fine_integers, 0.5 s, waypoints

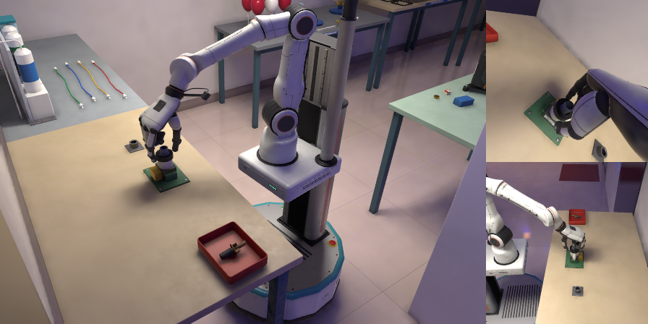R 513 -103 103, 0 -1 -100, 99 11 0, 43, tips 21 22 177, 21 111 178, 9 61 105, -14 57 93, -31 56 84. Base. Camera 1058 938 866, -54 -62 -57, -76 65 1
51288,-10303,10310,20909,23385,-70,4290,2148,2215,17659,2094,11136,17843,919,6134,10515,-1389,5714,9338,-3060,5552,8419,0,0,0

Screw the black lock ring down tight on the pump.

51323,-10332,10324,14293,27940,73,4278,2145,2232,17659,2093,11136,17846,920,6136,10527,-1391,5710,9278,-3022,5522,8401,-3,6,1
